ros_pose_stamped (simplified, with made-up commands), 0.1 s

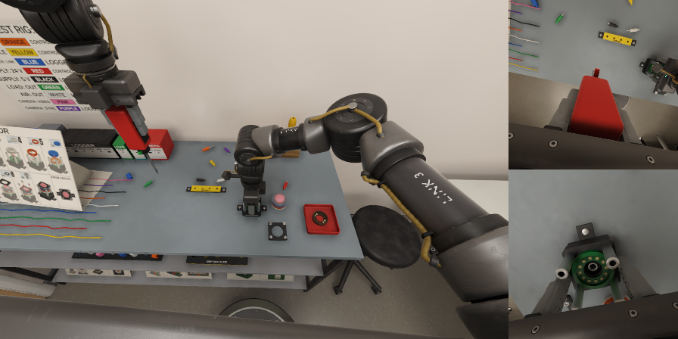R 492 42 903, 0 0 -100, 100 5 0, 66. L 460 311 1246, -1 0 -100, 4 -100 0, 42. Base. Camera 128 6 1521, 64 5 -76, 7 -100 0
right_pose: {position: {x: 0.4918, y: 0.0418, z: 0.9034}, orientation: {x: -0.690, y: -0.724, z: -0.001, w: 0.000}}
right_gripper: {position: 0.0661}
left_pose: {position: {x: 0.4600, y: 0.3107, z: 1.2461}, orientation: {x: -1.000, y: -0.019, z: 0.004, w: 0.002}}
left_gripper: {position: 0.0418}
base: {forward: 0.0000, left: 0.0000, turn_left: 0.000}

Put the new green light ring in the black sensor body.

right_pose: {position: {x: 0.4911, y: 0.0409, z: 0.9122}, orientation: {x: -0.690, y: -0.724, z: 0.000, w: 0.000}}
left_pose: {position: {x: 0.4598, y: 0.3104, z: 1.2472}, orientation: {x: -1.000, y: -0.019, z: 0.004, w: 0.003}}
left_gripper: {position: 0.0320}
